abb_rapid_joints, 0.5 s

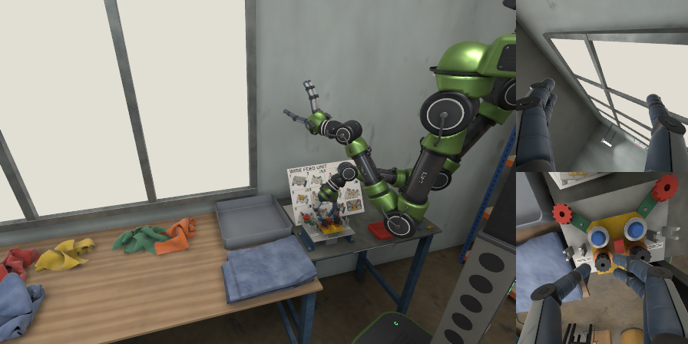R joints -46 18 78 12 -57 160, 460 206 159, 2 1 -100, -45 -89 -2, 31, tips 0 -25 145, 12 23 146, -12 23 146. L joints 13 0 144 1 -56 0, 561 327 688, 77 16 62, 60 13 -79, 126, tips 0 75 145, 12 -74 147, -12 -74 147. Torso joints 787. Base. Camera -218 1068 924, 72 -52 -45, -58 -81 -1
T_ROB_R: MoveAbsJ [-46.5,18.1,77.9,12.3,-56.6,160.2], vmax, fine, tool0;
T_ROB_R: g_MoveTo 30.8;
T_ROB_R: Set_thumb [0.0,-24.6,145.2];
T_ROB_R: Set_index [11.5,23.1,146.5];
T_ROB_R: Set_middle [-11.5,23.5,146.3];
T_ROB_L: MoveAbsJ [12.6,-0.2,143.8,0.7,-55.5,-0.4], vmax, fine, tool0;
T_ROB_L: g_MoveTo 126.1;
T_ROB_L: Set_thumb [0.0,75.2,145.4];
T_ROB_L: Set_index [11.5,-74.0,146.6];
T_ROB_L: Set_middle [-11.5,-74.0,146.6];
Set_torso [787.2];
Set_base [0.0,0.0,0.0];

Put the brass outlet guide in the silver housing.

T_ROB_R: MoveAbsJ [-46.4,18.1,79.3,12.2,-58.1,160.5], vmax, fine, tool0;
T_ROB_R: g_MoveTo 31.1;
T_ROB_R: Set_thumb [0.0,-24.7,145.2];
T_ROB_R: Set_index [11.5,23.5,146.6];
T_ROB_R: Set_middle [-11.5,23.6,146.2];
T_ROB_L: Set_index [11.5,-74.1,146.5];
T_ROB_L: Set_middle [-11.5,-74.1,146.5];
Set_base [0.0,0.1,0.0];
